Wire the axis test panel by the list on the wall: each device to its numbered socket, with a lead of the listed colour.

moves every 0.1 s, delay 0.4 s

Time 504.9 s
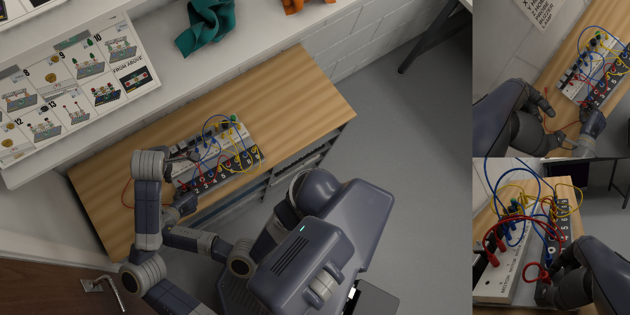C571 R451847338481575563595499530005t516534624i515562625m507545563r490543556l478542551e506795272 L451761327506595471520470407012t515472624i515434625m506457574r490460566l479461560e440752259

R501488502499501500500
R501486503
R501488503500501501500
R501493502
R501497500t500498500m500500502r500498502l500499501
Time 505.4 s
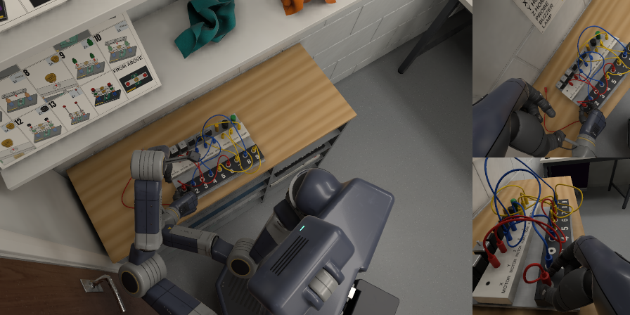C571 R451845338481575563595499530005t516533624i515562625m507545563r490543556l478542551e506795272 L451761327506595471520470407012t515472624i515434625m506457574r490460566l479461560e440752259

Ri500501500m500499507r500498506l500500503
Rt499498500m500499505r500500505l500499504
Rt499503500i500497500m499499509r500499508l501498507
R501500499
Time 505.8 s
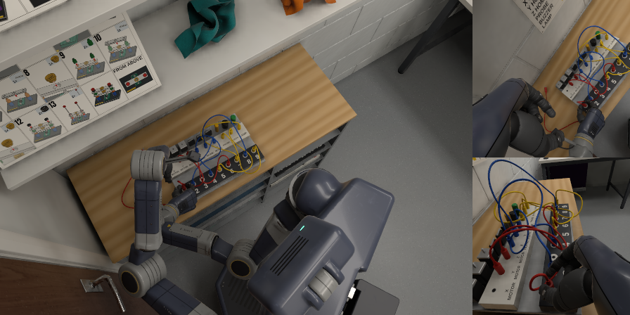C571 R451841339481575563596500529005t516533624i515562625m507545563r490543556l478542551e506795271 L451761328506595471520470407012t515472624i515434625m506457574r490460566l479461560e440752259

R500499498i500496500r500499504
Rt500504500i501495500
hold
R502501499t500503500i501495500
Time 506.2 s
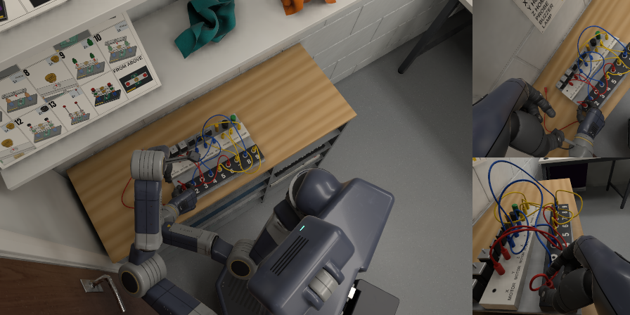C571 R451841339481575563596500529006t515532624i515563625m507543569r490541562l478540556e506795271 L451761327506595471520470407012t515472624i515434625m506457574r490460566l479461560e440752259

R502503498t500503500i500495500
R502505498t500501499i500498499
R503507498t500506498i501495497m500500499r500500498l500500499
R503511499t500510496i501491496m500500497r500500497l501500497
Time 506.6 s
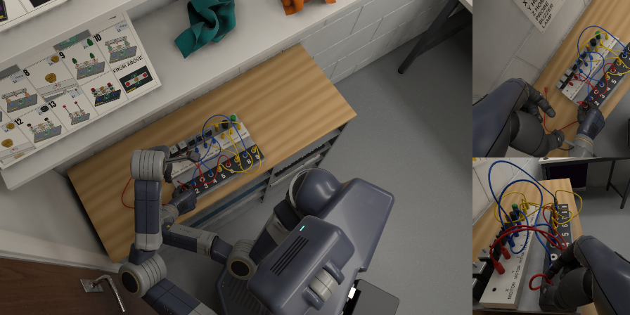C571 R451841338481575563596500529000t515536624i516557625m506543574r490540566l479539559e505794271 L451761327506595471520470407012t515472624i515434625m506457574r490460566l479461560e440752259

R503513499t499511496
R503515499t497506499i500495499m500500497r500500497
R503514499t498506498i501495498m500500497r500500497l500500498
R503514499m500500497
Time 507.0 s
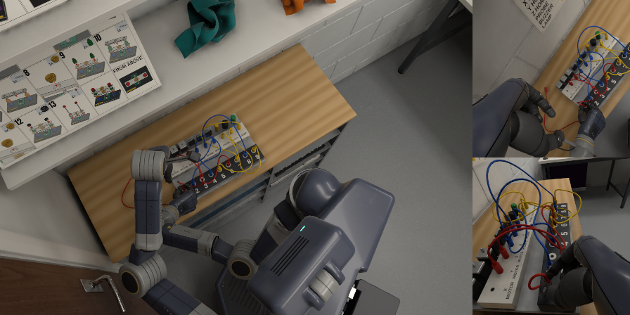C571 R451842338481575564596500529000t516536624i517555625m506543574r490540566l479539559e506795271 L451760327506596471520470407012t515472624i515434625m506457574r490460566l479461560e440752259

R502512500
R499506501m500500498r500501499l500501499
R497501502e493495499
R497501501
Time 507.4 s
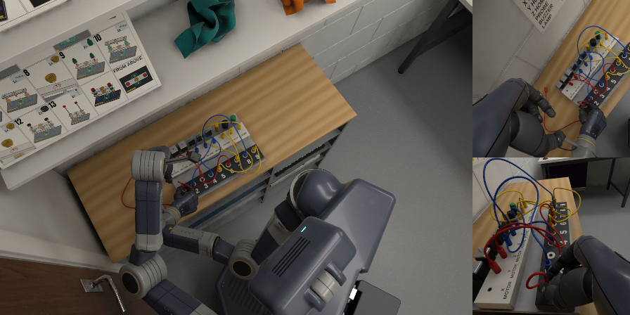C571 R452843338481574565596500528000t519536624i517554625m506544570r490540562l479539556e507796272 L451760327506596471520470407012t515472624i515434625m506457574r490460566l479461560e440752259

R499501500499500500500
Rt499505499r500501499
Ri501493498
Rt500504499i501494498
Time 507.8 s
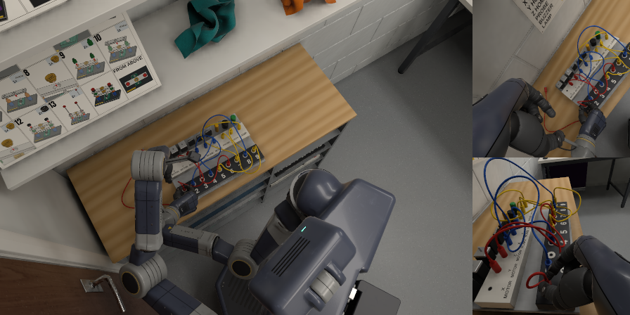C571 R451843338481575564596500528000t518536624i517554624m506544567r490540560l479540554e506795271 L451761327506595471520470407012t515472624i515434625m506457574r490460566l479461560e440753259

Rt500502499i500498499
Rt500499500i500501500r500499501
Rt500498500i500502500
Rt500496500i500504500
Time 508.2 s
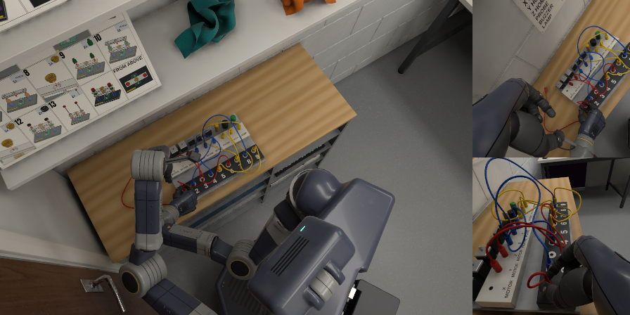C571 R451843338481575563596500528000t517537624i517556625m506544567r490541560l478540554e505794271 L451761327506595471520470407012t515472624i515434625m506457574r490460566l479461560e440752259

Rt499495500i499505500
Rt498493500i498508500m500500502r500500502l500500502
Rt498495500i498508500m500500505l500500503
Rm500500505r500500502
Ri499502501m500500505r500500502
R501498499m500500502r500500502l500500502
R502489496i500499500m500500502r500500502
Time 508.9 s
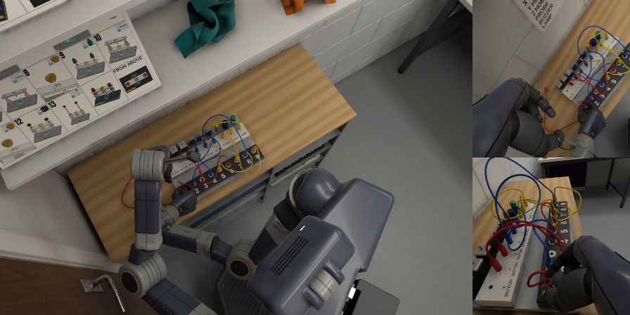C571 R451843338481575563596500528006t517531624i516561625m506544567r490540561l478540555e505794271 L451761328506595471520470407012t515472624i515434625m506457574r490460566l479461560e440752259

R503477491r500500502
R505465486l500499501
R506459484l501499501
R508466488499494499500
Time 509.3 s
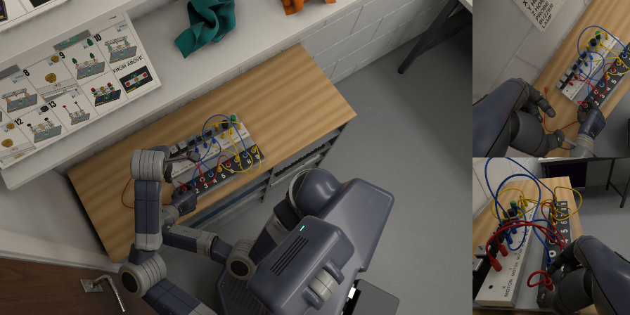C571 R451843338481575563596500528012t515528624i515567626m506543573r490540564l478540558e505794271 L451761327506595471520470407012t515472624i515434625m506457574r490460566l479461560e440752259

R509478494498488497500e518504489
R509488498497485496500e520507492
R508493500497483495500
R507495501498482495500
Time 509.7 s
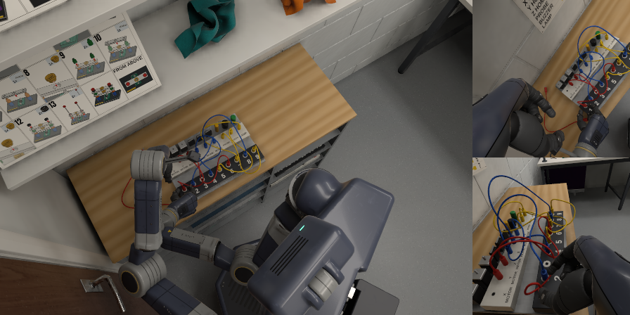C571 R452830333481575563596500529011t515528624i515566625m506543574r490540566l478539559e508793266 L451761327506595471520470407012t515472624i515434625m506457574r490460566l479461560e440752259

R507495500498482495500
R507495500498483495500
R506496501498483494500
R506497501499482494500e520510505
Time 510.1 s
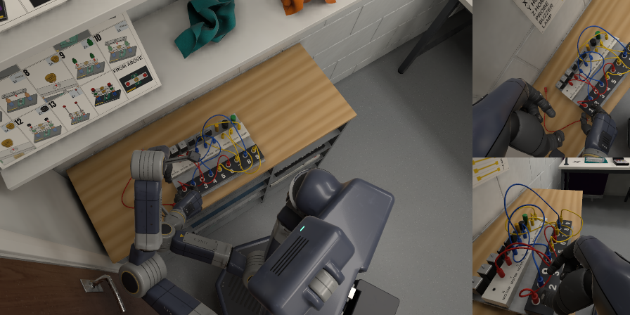C571 R455823331472579554587497549011t515528624i515566625m506543574r490540566l479539560e517796262 L451761327506595471520470407012t515472624i515434625m506457574r490460566l479461560e440752259

R506497501499482495500
R506496500499482495500
R506496500500482494500
R505497501501482494500
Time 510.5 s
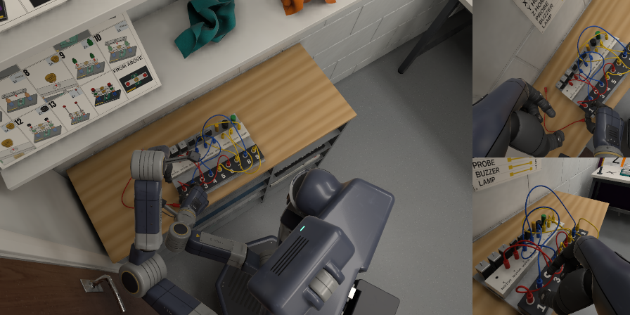C571 R458822331466583543571493570011t515528624i515566625m506543574r490540566l479539560e527802264 L451761327506595471520470407012t515472624i515434625m506457574r490460566l479461560e440752259

R505497501501482494500e518513522
R505497501501483494500e517516534
R505497500501483495500e517517544
R505497500501482495500e516515549
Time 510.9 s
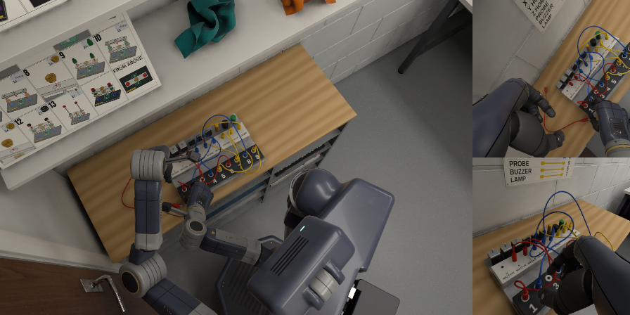C571 R460820331462587532548488587011t515528624i515566625m506543574r490540566l479539560e537807268 L451761327506595471520470407012t515472624i515434625m506457574r490460566l479461560e440752259

R506497500502482494500e514511550
R506497501503482494500e514507548
R505497500503482495500
R505498500503482495500
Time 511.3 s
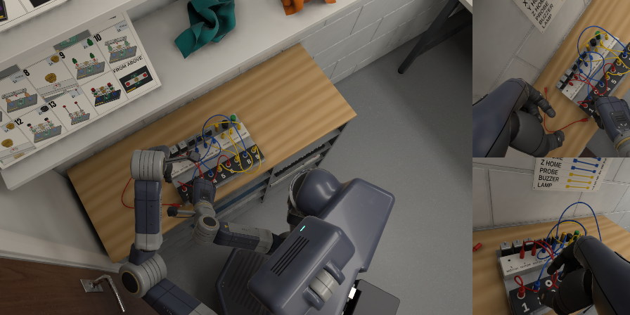C571 R461819331462590524522484596011t515528624i515566625m506543574r490540566l479539560e545813283 L451761327506595471520470407012t515472624i515434625m506457574r490460566l479461560e440752259

R505498499503482496500e516497532
R505497500504482496500e518495526
R506497500504482496500
R505498499504482497500
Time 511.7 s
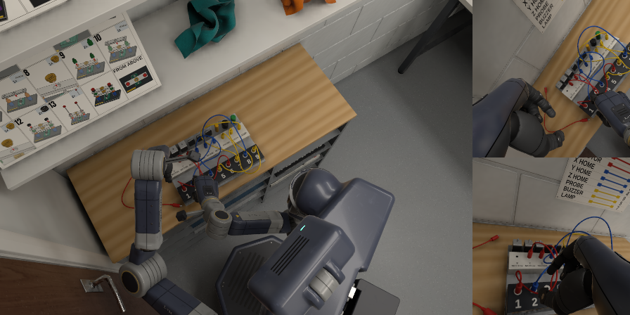C571 R463818331464592517494479598011t515528624i515566625m506543574r490540566l479539560e551817304 L451761328506595471520470407012t515472624i515434625m506457574r490460566l479461560e440752259

R505498500505482497500
R505497500505482497500
R505497499505482498500
R506497499506482498500e520482531
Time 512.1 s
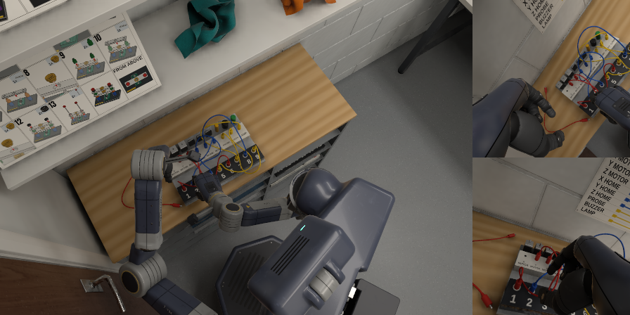C571 R466817331466593513466475591011t515528624i515566625m506543574r490540566l479539560e559815317 L451761328506595471520470407012t515472624i515434625m506457574r490460566l479461560e440752259

R506497499506482498500e520479531
R506497499505482499500e521476529
R506497500505482500500e522473528
R506497500506482500500e522470527
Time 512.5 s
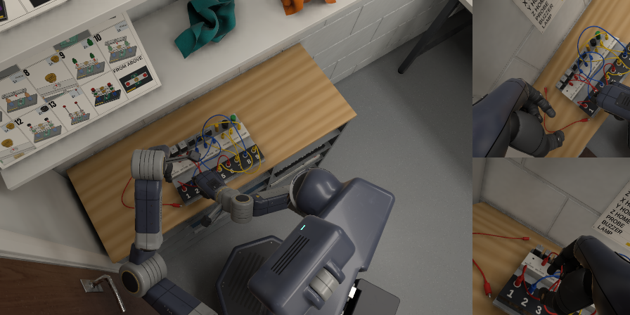C571 R467817331467594511442471576011t515528624i515566625m506543574r490540566l479539560e568809330 L451761328506595471520470407012t515472624i515434625m506457574r490460566l479461560e440752259

R507497499506482500500e521466525
R507497499506482501500e521463524
R508497500505483501500e522466516
R514496500504485501500e528468505
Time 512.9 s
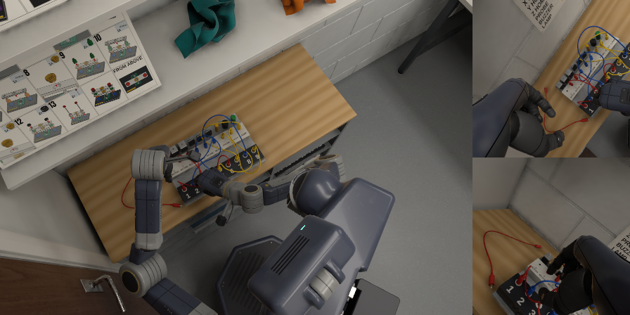C571 R470816331466594510423466554011t515528624i515566625m506543574r490540566l479539560e577799343 L451761328506595471520470407012t515472624i515434625m506457574r490460566l479461560e440752259

R518494500504488501500e530470497
R513495499502493501500e520480497
hold
hold
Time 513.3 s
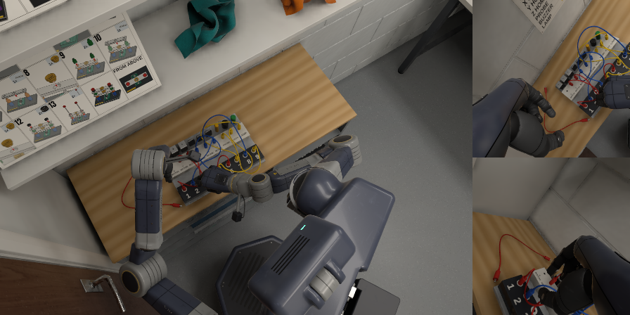C571 R473815332463593509412462529011t515528624i515566625m506543574r490540566l479539560e587784352 L451761328506595471520470407012t515472624i515434625m506457574r490460566l479461560e440752259

R500500499
B500500501
B500498508
B501494520
